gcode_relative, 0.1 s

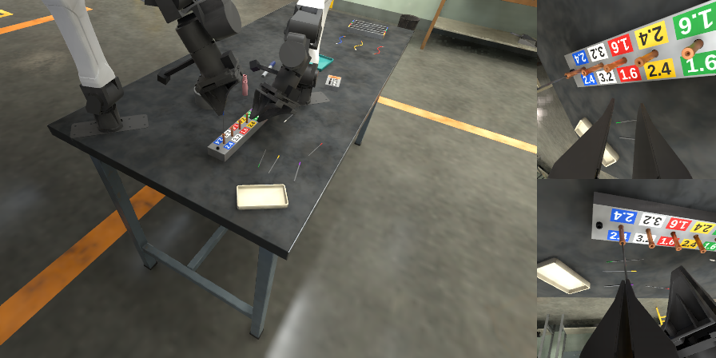R 244 -27 924, 21 42 -88, -90 44 -1, 1. L 215 80 871, 23 -52 -82, -8 83 -55, 24. Camera 832 -151 1317, -63 29 -72, 35 93 8

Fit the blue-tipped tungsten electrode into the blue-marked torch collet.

T1 G91 G1 X0.4 Y0.5 Z-0.1 A0.0 B0.0 C0.0 S0.0
